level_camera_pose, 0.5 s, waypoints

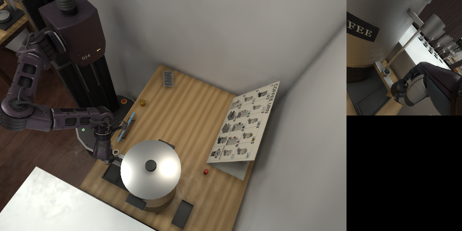R -212 968 309, 0 100 0, -9 0 -100, 19, tips 13 17 105, 13 59 105, 6 38 53, -9 36 47, -18 35 43. Base. Camera 1152, 4 88 47, 100 -5 0
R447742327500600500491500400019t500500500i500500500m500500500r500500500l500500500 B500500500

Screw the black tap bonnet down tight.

R447742327500600500531500405026t500495500i500505500l501499501
